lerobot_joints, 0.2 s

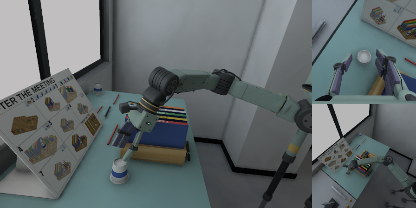R joints 23 99 -85 74 -92 71 22, 910 218 895, 40 25 -88, 52 -85 -1, 61. Torso joints 580. Base. Camera 813 675 1269, 2 -91 -41, -99 -7 10
{"j1.pos": 22.9, "j2.pos": 99.2, "j3.pos": -84.6, "j4.pos": 74.3, "j5.pos": -92.5, "j6.pos": 71.0, "j7.pos": 21.9, "grip.pos": 51, "t1.pos": 580.3, "forward.pos": 0.0, "left.pos": 0.0, "turn_left.pos": 0.0}

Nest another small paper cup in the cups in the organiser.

{"j1.pos": 22.2, "j2.pos": 99.0, "j3.pos": -85.3, "j4.pos": 73.8, "j5.pos": -92.9, "j6.pos": 70.9, "j7.pos": 21.7, "grip.pos": 51, "t1.pos": 580.3, "forward.pos": 0.2, "left.pos": -0.1, "turn_left.pos": 0.0}
